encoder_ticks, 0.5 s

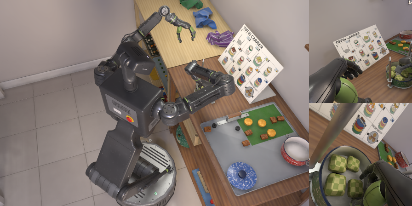R joints 100 30 -117 106 71 -98 133, 463 -209 858, -13 -8 -99, 50 -86 0, 34, tips 15 14 124, 15 80 125, 6 44 68, -10 41 59, -21 40 53. L joints 81 16 -41 53 92 -83 -16, 607 40 1067, -23 -39 -89, -60 78 -19, 60, tips 15 -9 125, 21 -85 125, 4 -84 125, -12 -85 122, -27 -87 109. Torso joints 369. Base. Camera -630 -669 2286, 47 38 -80, 59 -81 -4
3187,2391,720,3251,2860,929,3557,34,15,14,124,15,80,125,6,44,68,-10,41,59,-21,40,53,2965,2228,1577,2646,3098,1109,1871,60,15,-9,125,21,-85,125,4,-84,125,-12,-85,122,-27,-87,109,369,0,0,2048

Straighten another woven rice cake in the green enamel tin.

3235,2394,731,3256,2900,910,3535,36,15,12,124,16,82,125,6,44,74,-10,40,65,-21,39,59,2965,2228,1577,2646,3099,1108,1871,60,15,-9,124,21,-85,125,4,-85,125,-12,-86,122,-27,-86,109,369,0,0,2048
